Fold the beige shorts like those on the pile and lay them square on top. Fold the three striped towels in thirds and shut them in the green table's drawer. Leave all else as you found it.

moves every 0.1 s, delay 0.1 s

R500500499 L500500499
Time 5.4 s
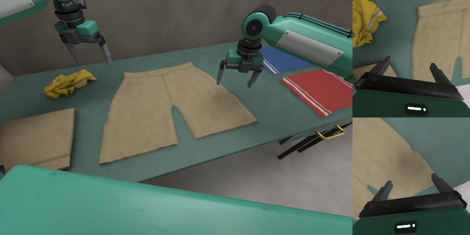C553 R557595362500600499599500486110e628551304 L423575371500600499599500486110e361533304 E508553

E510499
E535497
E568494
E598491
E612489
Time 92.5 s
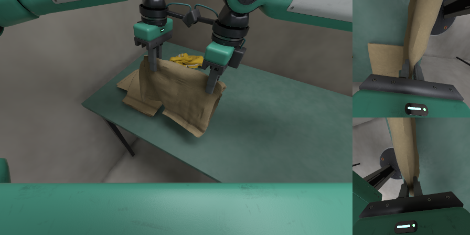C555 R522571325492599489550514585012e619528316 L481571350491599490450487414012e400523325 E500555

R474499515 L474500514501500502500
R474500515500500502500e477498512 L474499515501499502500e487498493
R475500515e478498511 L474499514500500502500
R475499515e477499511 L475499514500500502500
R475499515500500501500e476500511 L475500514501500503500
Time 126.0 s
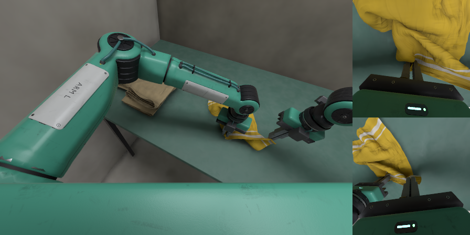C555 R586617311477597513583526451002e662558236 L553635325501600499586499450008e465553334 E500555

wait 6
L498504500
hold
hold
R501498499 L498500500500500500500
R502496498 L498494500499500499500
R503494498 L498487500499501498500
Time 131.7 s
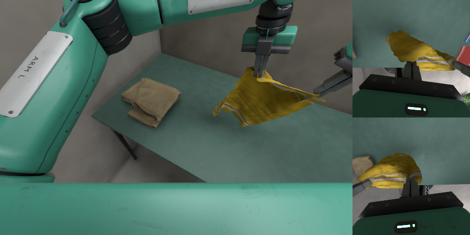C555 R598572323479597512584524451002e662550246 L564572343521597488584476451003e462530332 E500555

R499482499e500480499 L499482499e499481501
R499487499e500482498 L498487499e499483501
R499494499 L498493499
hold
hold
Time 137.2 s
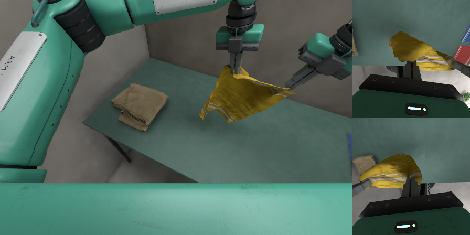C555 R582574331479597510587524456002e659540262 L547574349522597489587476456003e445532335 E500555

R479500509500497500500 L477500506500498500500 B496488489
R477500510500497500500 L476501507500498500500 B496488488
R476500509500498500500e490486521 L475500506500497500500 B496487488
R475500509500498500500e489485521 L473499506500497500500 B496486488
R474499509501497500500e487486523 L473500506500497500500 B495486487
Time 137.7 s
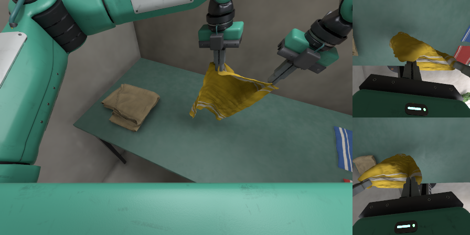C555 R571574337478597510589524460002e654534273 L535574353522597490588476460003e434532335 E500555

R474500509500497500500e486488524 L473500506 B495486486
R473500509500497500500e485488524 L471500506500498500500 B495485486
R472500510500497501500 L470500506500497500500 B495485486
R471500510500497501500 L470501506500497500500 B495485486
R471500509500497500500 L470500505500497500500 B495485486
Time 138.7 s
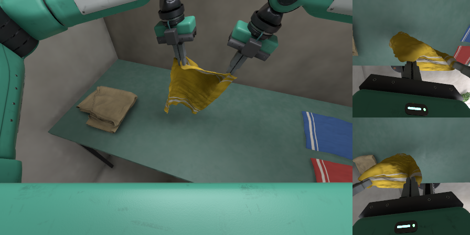C555 R541574348477597507592524470002e635522299 L503574360523597493592476470003e406534330 E500555

R468500508501497500500 L467501504500496500500 B494483485
R468500507501497500500 L468500503500496501500 B494484485
R469500506500497500500 L468499502500497501500 B494484484
R469500507500496501500e473495519 L467500503500497500500 B494483484
R468501507500496501500 L467501503500497500500 B494483485
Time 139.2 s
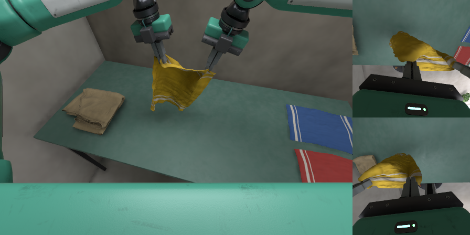C555 R525574353477597506594524475002e622519310 L486574363523597494594476476003e392535325 E500555

R469500506500497500500 L469500502500497500500 B495483485
R468500505500497500500 L467500502500497500500e478501486 B495483484
R469500505501497500500 L468500502500497500500e478500485 B494484485
R470500505501497500500 L470499500500497500500 B494484485
R470500504500497500500 L469500499500497500500 B495484485
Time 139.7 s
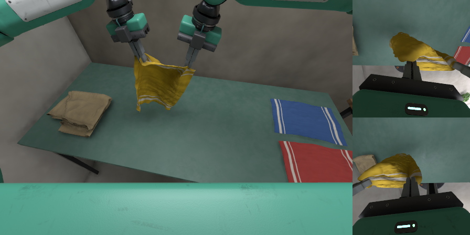C555 R508574357477597505595524481002e607517319 L469574365524597496595476481003e379537317 E500555

R470500504500497500500 L469501500500497500500 B495484486
R471501504500497501500e473499510 L470501501500497500500 B495485486
R471500503500497501500 L470500499500497500500 B495485486
R472499502501497500500 L471499498500497500500 B495485486
R472500502501497500500 L472500499500497500500e485500485 B494485486
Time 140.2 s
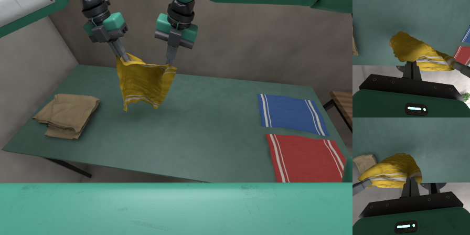C555 R492574359476597503596524486002e593516325 L452574365524597497596476486003e369539309 E500555

R474501502500497500500 L474500499 B495486487
R475500502500498500500 L474500498500498500500 B495486487
R475500502500498500500 L474501498500497500500 B496486488
R476500501500498500500 L476500498500497500500 B496487488
R478500500500497501500e477500503 L478499497500498501500 B496488489
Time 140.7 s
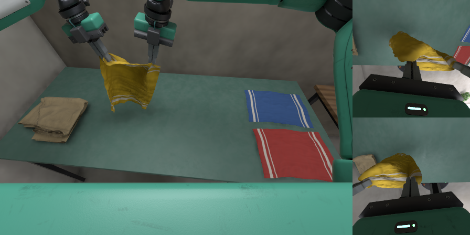C555 R477574361476597502597524491002e579517330 L438574365524597498597475491003e361541301 E500555

R478501500 L478500497500498501500 B496488489
R479500500501498500500 L479500497500498500500 B496489490
R481500500501498500500 L480500498500498500500 B496490490
R481500500500498500500 L481500498500498500500e493499490 B496490490
R482500499500498500500 L482500497500498500500 B497490491
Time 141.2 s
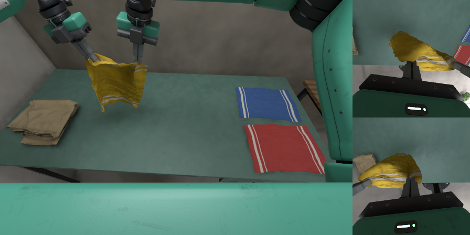C555 R466574362476597501597524495002e567518331 L426574364524597499597476495003e356542294 E500555

R484500499 L484500497500498500500 B497491492
R486501499500498500500 L485501497500498500500 B498492493
R487500499 L486500497 B498492493
R488500499 L488500498500499500500 B498493494
R490500499501499500500 L490500498500499500500 B498494494
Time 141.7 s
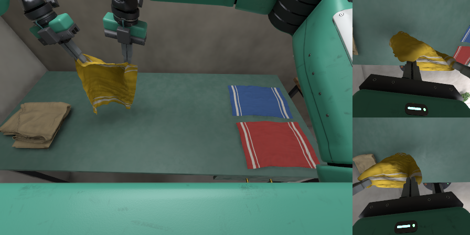C555 R457574362476597500597524498002e558519332 L417574363524597499597476498003e353543289 E500555

R491500499 L491499497 B498495495
R492500499500499501500 L492500497501499500500 B498495496
R493500499 L494500498 B498496497
R495500499500499500500 L496500498500499500500 B499497497
R497500499 L497499499 B499498497
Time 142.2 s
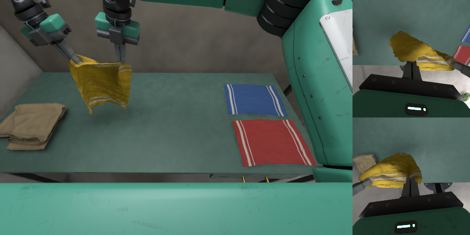C555 R452574362476597500597524500002e553520332 L412574362524597500597476500003e351544286 E500555

R498501499 L497500499 B500498498
R499500498
hold
R501500499
hold
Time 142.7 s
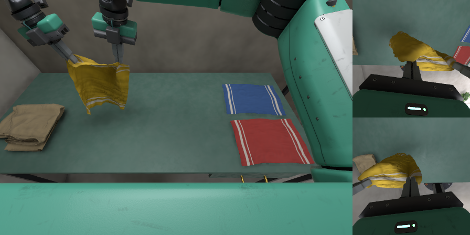C555 R450574362476597500597524500002e551521331 L410574362524597500597476500003e350544285 E500555

hold
hold
hold
E500499
E500492
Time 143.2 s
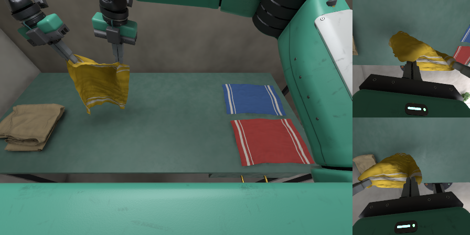C555 R450574362476597500597524500002e551521331 L410574362524597500597476500003e351544285 E500555

E500481
E500477
hold
hold
hold
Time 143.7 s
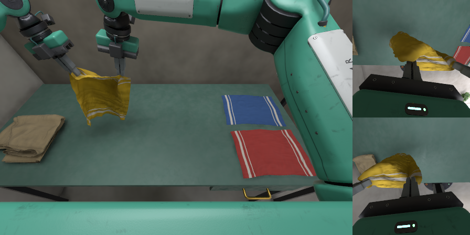C550 R450575361476597500597524500002e551522330 L410576361524597500597476500003e351545284 E500551

hold
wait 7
R505500501 L505500501
R509500503 L509500503499500500500
R515500506499500500500 L515500506498501500500
R520500508 L520500509498501500500
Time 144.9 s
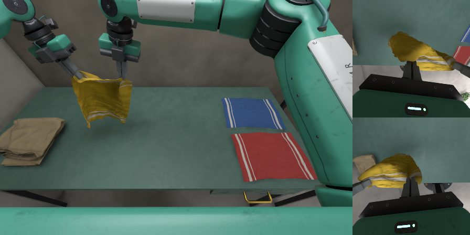C550 R452575362476597500597524500002e553522331 L412576362524597500597476500003e352545286 E500550

R524501510498500500500 L523500511498500500500
R526501511 L525500511498501500500
R527501512498499500500 L526501512497501500500
R527501512498499500500e518503501 L527501512497501500500
R526502512498500500500e517502500 L526501513498501500500
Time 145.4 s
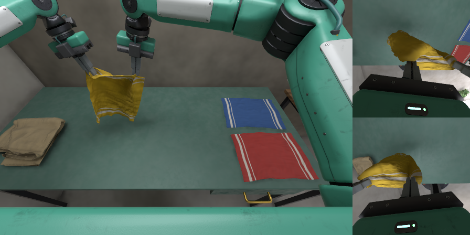C550 R463576368476597497597524500002e562525332 L423576368524597494597475500003e359544297 E500550

R526502513499500500500e515503501 L526501513498501500500
R526502512498500500500 L526502512497501500500
R526502512 L526502512497500500500
R526502513498500500500 L525502513498500500500e523496521
R526502513 L525501513498501500500e524495520
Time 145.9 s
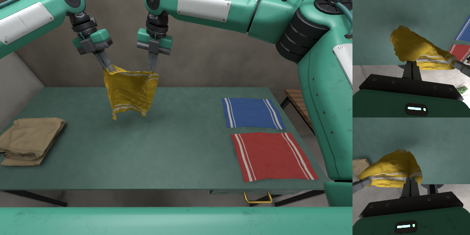C550 R477577375476597494597524499002e571527332 L437577375524596488597476500003e370543309 E500550

R526502512498499500500 L525501512498501500500e525496520
R525503512 L525502512497501500500
R525503513498500500500 L524503513497501500500
R525504513 L524504514498501500500
R526505514498500499500e507504500 L525504515498501500500
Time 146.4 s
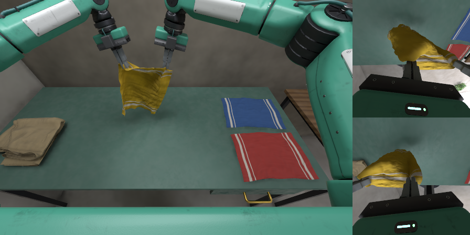C550 R490578383475596490597525499002e578530332 L450578383524595483597475499003e383541319 E500550

R527506516498499499500e505504500 L526505515497501501500
R527507516498499500500 L526507516497500501500
R526509516 L526509517498500500500
R526510515498500500500 L525510516498501500500
R524510513 L523510513498501500500
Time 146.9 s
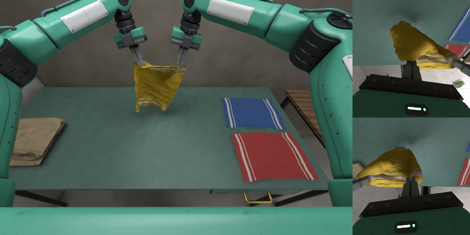C550 R504581392475596486597525499002e582534332 L463581392523594477597476500003e400543328 E500550

R521512510498499499500 L521512509498501500500
R519513505 L519513505498501500500
R515514500 L515514500498500500500e517505506
R513516495500500500500 L513516495498500500500e509504502
R511520490e515507497 L511520490e501509501
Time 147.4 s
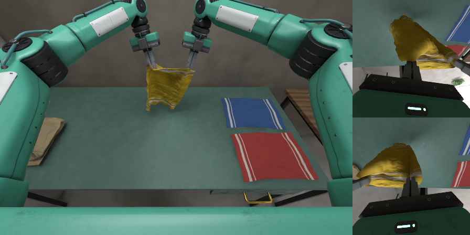C550 R514588396476596484597524499002e586539332 L474588397523593472597476499003e414546333 E500550

R511523487e518508496 L510523486
R509524484e518507496 L509525483499500500500
R509526482 L508526482
R509526481 L507527481499501500500
R508526481 L507525481499501500500
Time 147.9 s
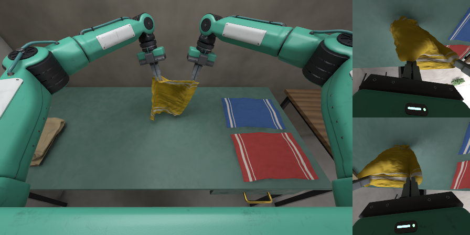C550 R520600390476596483597524499002e596543330 L480600390523593471597476500003e411552333 E500550

R508524482 L508525481
R508523482 L508523482
R508522482501500500500 L508522482
R508522482e515506493 L507521482e494509497
R508521481501500500500 L507522481e495508498
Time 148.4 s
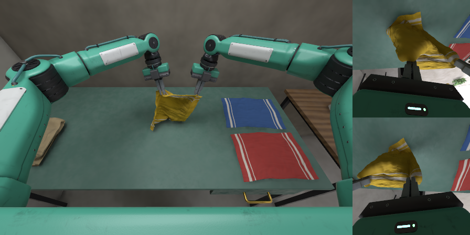C550 R524613380476596484597524499002e606548327 L484613381522593470597476499003e407559331 E500550

R507520481501500500500 L507520481499500499500
R507521480 L507520480
R507521481501500500500 L506520480
R506518482 L505518482
R505514484501500500500 L504515485
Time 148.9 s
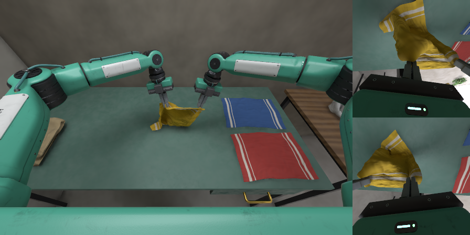C550 R528624371475596485597525499002e614552323 L488624371523592469597476499003e404564330 E500550

R503510488 L503511488
R502507492 L502507491
hold
hold
R500500499
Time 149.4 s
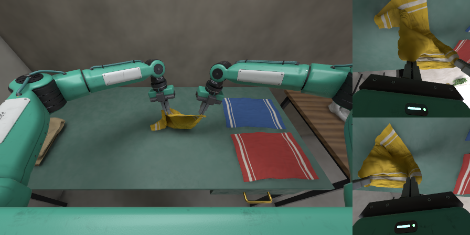C550 R530629365475596486597525499002e617554321 L489629366523592469597476499003e402567329 E500550

hold
hold
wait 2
R500503496 L500503496501500500500
R500507493 L500507493
R500511489501500499500e503501498 L499511489501500500500
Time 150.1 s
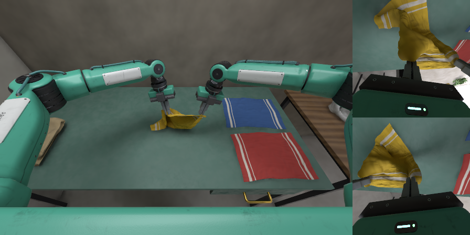C550 R530630365475596486597525499002e617554320 L490629365523592469597476499003e402567329 E500550

R500514487e502501498 L499514487501500500500e494503497
R499516484501500500500e505504497 L499517483502499500500
R500518482e505506498 L499518481503499500500
R500519480 L499519480
R500518480501500500500 L499518481502500500500
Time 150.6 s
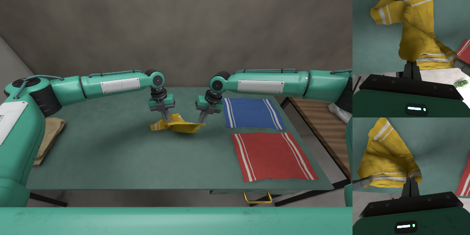C550 R529637358476596487597525499002e619556319 L489637358523593472597476499003e398570327 E500550

R500519480 L500518480502500500500
R500519480501500500500 L500518479502499500500
R500518479 L499518479502499500500
R499517479501501500500 L499518479503500499500
R499517480 L499517479503500499500
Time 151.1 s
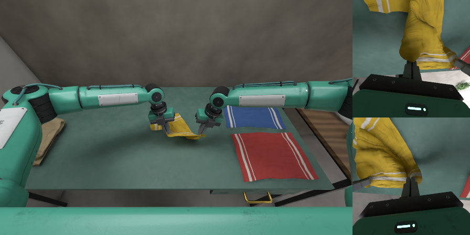C550 R529647347475596489597525499002e622560317 L489647348523594476597476499003e394574325 E500550

R500517479501500500500 L500517479502499500500
R500517479502500500500e501505499 L500517479503499500500e495505496
R500518479 L500517479504499500500e496503497
R499517480502500500500 L499517479504499500500
R499517479502500500500 L499517479504499500500
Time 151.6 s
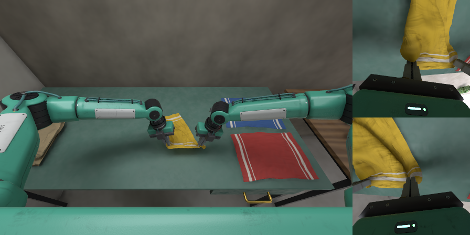C550 R529656337475596491597525499002e623564316 L489656337524596482597476499003e391578322 E500550

R500516479503501499500 L500516479504499500500
R500516478 L500515478504499500500
R500514478502501500500 L500515477505499499500
R500513478502501500500 L499513477505499499500
R499511477503500500500e502509497 L499511477504499500500
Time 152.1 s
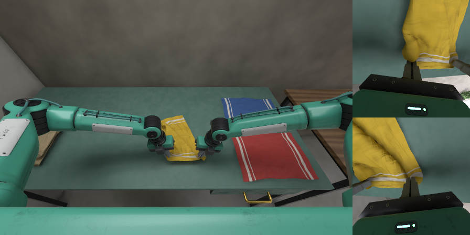C550 R529665326476597495597524499002e624570314 L489665326524597490597476499003e389583320 E500550

R499510476503500500500e502509497 L500510476504499500500
R500508479e503509496 L500508478504499500500
R500507481501501500500e502509496 L499506481504499500500
R500504485e502506497 L500504486
R500503490501500500500e500503499 L500503490502500500500
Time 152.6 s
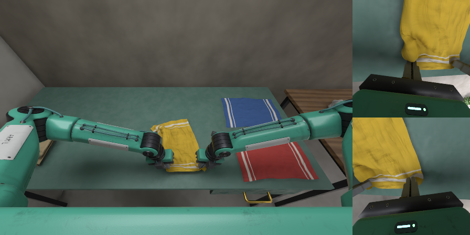C550 R529670315476597499597524499002e626575312 L489669315524597498597476499003e388588317 E500550

R500502495e500501500 L500502495501500500500
Re500501500
hold
hold
hold
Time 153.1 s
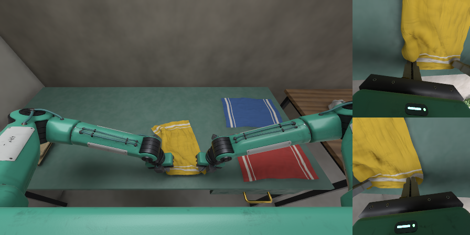C550 R529670312475597500597525499002e626576312 L489670312524597500597476499003e388589317 E500550

hold
L500501499
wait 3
L500504498500500502500
L499507498500500505510
L499508498500500507505e515500508
L497507499501500508529e515498509
L492503499501500508500e509497506
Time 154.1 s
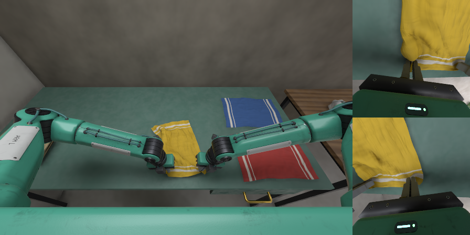C550 R529670312476597500597524499002e626576312 L489672312518598500598482499006e391590319 E500550

L488499499500500507537e503494504
L486495499501500505500
L487493500503500504500
L489490501505499503500
L490485502506499503503
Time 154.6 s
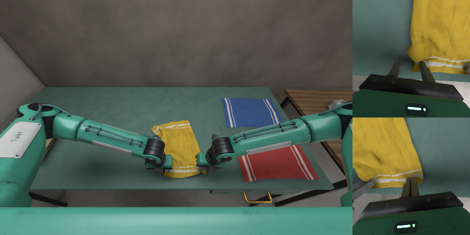C550 R529670312475597500597525499002e626576312 L483671312507600502600493499050e392587320 E500550

L492480503507500503500
L493476504507500503500
L494476504506500503500e500483505
L495478503505500502500
L497483502504500501500
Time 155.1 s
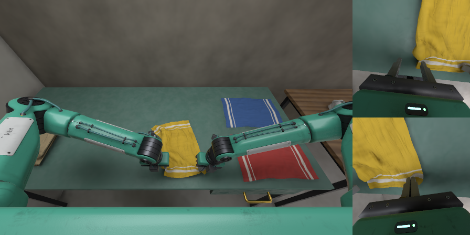C550 R529670312475597500597525499002e626576312 L479660314502599514600498499053e391580322 E500550

L498488501502500501500
L499494500501500501500
L500498499
hold
hold
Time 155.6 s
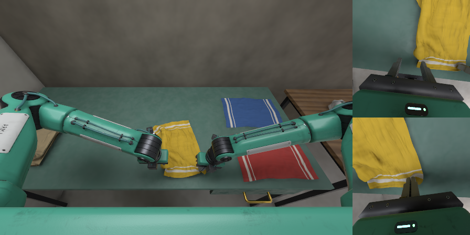C550 R529670312475597500597525499002e626576312 L478655315500598517600500499053e390577322 E500550

R500503499501500498500 L499500501500499500500
R501506499501500496500 L499500504500498500500
R502507499500500493500 L497499509500498499500
R504507499500500491524 L496499512500497499500
R507504499500500492500 L493499518499495499500
R511501499500500494533 L492499523498494499500e490492496
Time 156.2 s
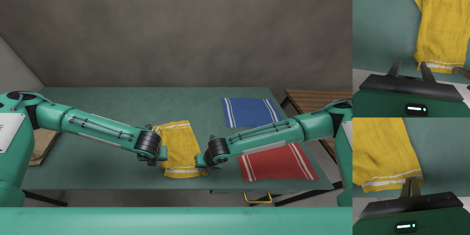C550 R530673312484599500599516499016e622577315 L477654318500598517600499502053e388576321 E500550

R513498499500500496500 L492498526498494499500e492490497
R512496499500500496504 L493498528498494499500
R507492499500500496500 L493500529498493499500
R500488499500500497500 L492501529498493500497
R496482499500500497500e495488507 L492501529498494500500
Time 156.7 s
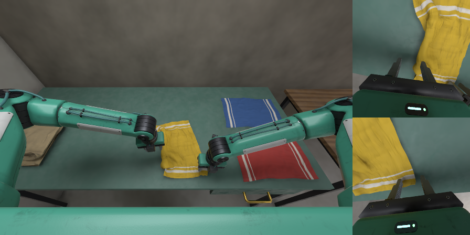C550 R536671312493600500600507499051e622575315 L473653333500599513599498514053e384573320 E500550

R494477499e492485508 L493501529498494499500
R492476499500500498500 L494502528498494499500
R491478499500500497500 L494502527498494500500
R490484499 L496502525498494500500
R489490499500500498500 L497503523498495499500e506499504
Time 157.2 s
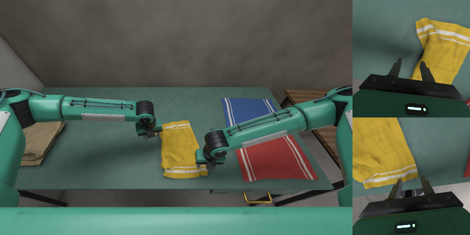C550 R532660312498600500600502499051e618568319 L469654348500600509597498526050e384573320 E500550

R487496499 L498503520499496499500
R484499499500499500500 L498503519499497500500
R481501498 L498503518499497500500
R478502498500499500497e475504512 L498504517499497500497
R475502498500499500500e473503513 L498504516499497500500
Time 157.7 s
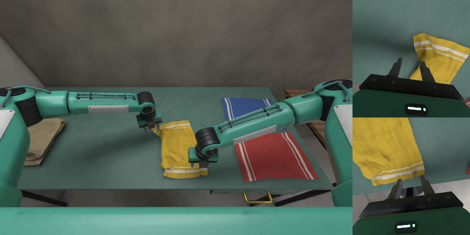C550 R525657312500600500600500500051e610568324 L468655360500600505594498533050e387573321 E500550

R472502497500499500500e470504513 L499505516499498500500
R470503496500499500500 L499505514499498500500
R468503496500499500500 L499506513499497500500
R465504496 L499506512499497500500
R464505497500499501500 L500506510499497500500
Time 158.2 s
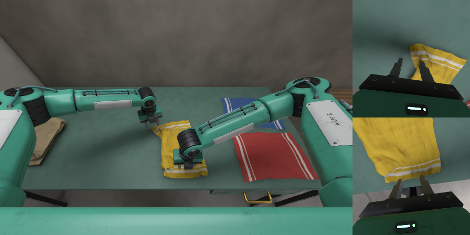C550 R510658310500600500600500502048e594571331 L467658368500600502593499538047e391574323 E500550

R467506497500498501500 L500505508499498500500
R472506496e470506505 L500505506499498500500
R478504497 L500504504
R485503498 L500503502
R493502499
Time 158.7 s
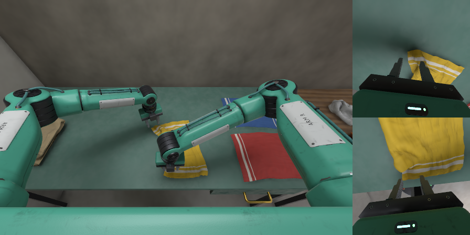C550 R493660309500600500600500504048e578576334 L467661373500600500591500541047e394576324 E500550

hold
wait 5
R501501499
hold
hold
hold
